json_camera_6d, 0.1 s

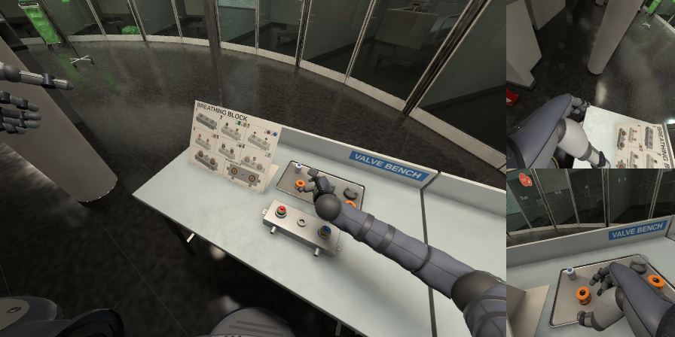R 205 63 725, -42 7 91, 80 -43 41, 34, tips 15 13 124, 15 81 125, 6 44 74, -10 40 66, -21 40 60. L -364 -123 324, 35 -4 94, 90 -25 -35, 96, tips 15 12 123, 21 -106 124, 4 -106 125, -13 -107 122, -28 -104 102. Base. Camera 661, 0 -68 -73
{"right": {"position": [0.205, 0.063, 0.725], "rotation": [-0.421, -0.898, -0.126, 0.804, -0.434, 0.406], "gripper": 0.034, "thumb": [0.015, 0.013, 0.124], "index": [0.015, 0.081, 0.125], "middle": [0.006, 0.044, 0.074], "ring": [-0.010, 0.040, 0.066], "little": [-0.021, 0.040, 0.060]}, "left": {"position": [-0.364, -0.123, 0.324], "rotation": [-0.250, -0.967, 0.051, 0.902, -0.252, -0.350], "gripper": 0.096, "thumb": [0.015, 0.012, 0.123], "index": [0.021, -0.106, 0.124], "middle": [0.004, -0.106, 0.125], "ring": [-0.013, -0.107, 0.122], "little": [-0.028, -0.104, 0.102]}, "base": [0.000, 0.000, 0.000]}

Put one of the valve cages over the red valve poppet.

{"right": {"position": [0.208, 0.067, 0.741], "rotation": [-0.411, -0.904, -0.121, 0.815, -0.423, 0.396], "gripper": 0.034, "thumb": [0.015, 0.012, 0.124], "index": [0.015, 0.081, 0.125], "middle": [0.006, 0.044, 0.074], "ring": [-0.010, 0.040, 0.066], "little": [-0.021, 0.040, 0.060]}, "left": {"position": [-0.364, -0.123, 0.324], "rotation": [-0.250, -0.967, 0.051, 0.902, -0.252, -0.350], "gripper": 0.096, "thumb": [0.015, 0.012, 0.123], "index": [0.021, -0.106, 0.124], "middle": [0.004, -0.106, 0.125], "ring": [-0.013, -0.107, 0.122], "little": [-0.028, -0.104, 0.102]}, "base": [0.000, 0.000, 0.000]}
